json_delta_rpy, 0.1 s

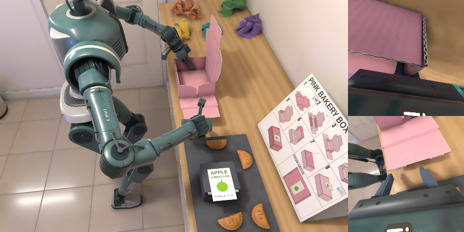R 385 -268 53, 10 64 -76, 99 -17 -1, 70. L 468 141 29, 52 -19 -83, 9 98 -16, 9. Base. Camera 194 -968 917, 10 66 -74, 98 -18 -3

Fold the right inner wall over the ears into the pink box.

{"right": {"position": {"x": 0.8, "y": 7.7, "z": -0.5}, "rotation": {"roll": -0.1, "pitch": -0.3, "yaw": 0.3}}, "left": {"position": {"x": 0.0, "y": -0.1, "z": 0.0}, "rotation": {"roll": 0.3, "pitch": 0.0, "yaw": 0.0}, "grip": 0.00}}
